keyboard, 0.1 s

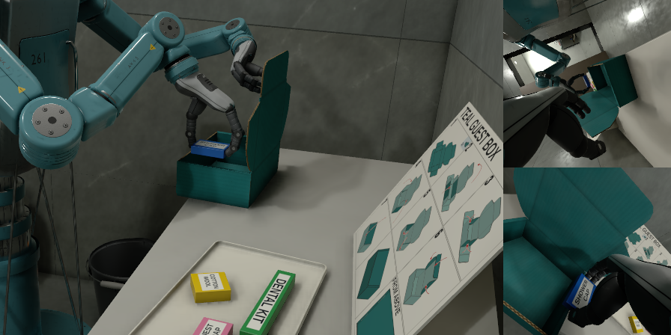R -52 340 1052, -1 100 0, 96 1 -29, 61, tips 15 9 124, 21 85 126, 4 85 125. L 56 279 1352, 74 37 -56, 60 0 80, 58, tips 15 -10 124, 21 -83 125, 4 -83 125. Camera 456, 2 34 94, 100 -7 0

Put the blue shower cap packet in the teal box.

R> d7 f1 w23 x15
